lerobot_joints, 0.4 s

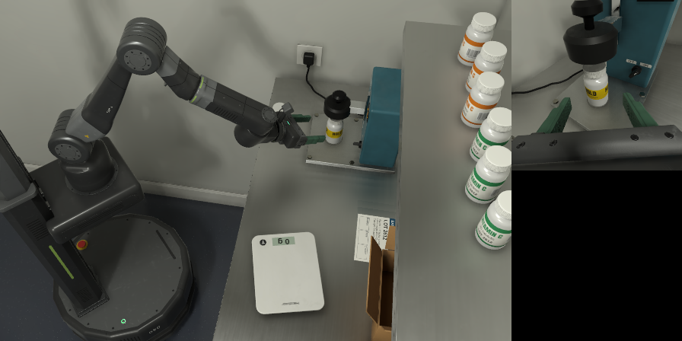R joints 39 45 78 98 27 67, 663 -346 101, 89 -14 -43, -15 -99 0, 78. Torso joints 469. Camera -26 -1118 1278, 32 51 -80, 83 -56 -3
{"j1.pos": 38.9, "j2.pos": 45.1, "j3.pos": 77.6, "j4.pos": 97.9, "j5.pos": 27.3, "j6.pos": 67.3, "grip.pos": 71, "t1.pos": 468.9}

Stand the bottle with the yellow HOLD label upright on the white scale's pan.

{"j1.pos": 36.8, "j2.pos": 49.8, "j3.pos": 71.6, "j4.pos": 97.0, "j5.pos": 25.3, "j6.pos": 69.6, "grip.pos": 71, "t1.pos": 468.9}
